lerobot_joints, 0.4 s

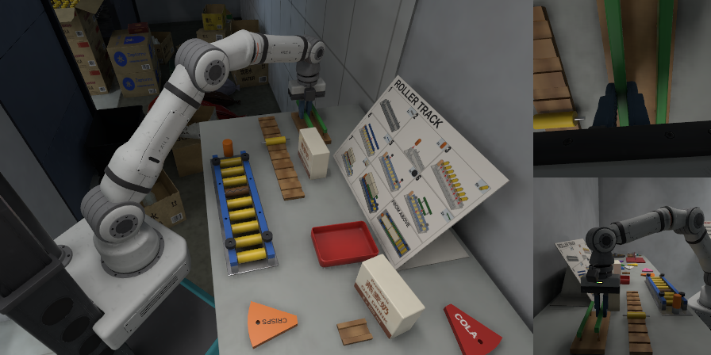R joints 14 43 63 0 73 121, 709 -156 66, 1 0 -100, 71 -71 0, 11. Torso joints 360. Base. Camera -152 -588 683, 60 41 -69, 56 -83 -1
{"j1.pos": 13.6, "j2.pos": 42.9, "j3.pos": 63.4, "j4.pos": 0.3, "j5.pos": 73.4, "j6.pos": 121.2, "grip.pos": 10, "t1.pos": 359.8, "forward.pos": 0.0, "left.pos": 0.0, "turn_left.pos": 0.0}

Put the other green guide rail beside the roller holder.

{"j1.pos": 13.7, "j2.pos": 43.2, "j3.pos": 64.5, "j4.pos": 0.3, "j5.pos": 72.0, "j6.pos": 121.2, "grip.pos": 0, "t1.pos": 359.8, "forward.pos": 0.1, "left.pos": -0.1, "turn_left.pos": 0.0}
